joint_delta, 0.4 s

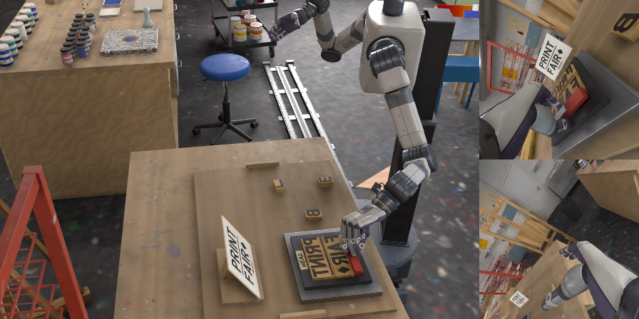R joints 31 34 -9 143 -120 78 -66, 436 -72 360, 10 98 -14, 93 -15 -35, 96, tips 15 -12 123, 21 106 124, 4 106 125, -13 107 122, -28 104 102. L joints -27 26 82 94 59 -61 -61, 163 784 66, 10 49 -87, -93 -25 -25, 10, tips 15 -27 124, 15 -61 126, 7 -44 63, -10 -43 56, -22 -42 51. Torso joints 718. Base. Camera 292 1808 1092, 14 -80 -58, -99 -16 -2

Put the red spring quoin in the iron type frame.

L500500500500500499500497t500501500i500501500m500500500r500500500l501501500 B500500500
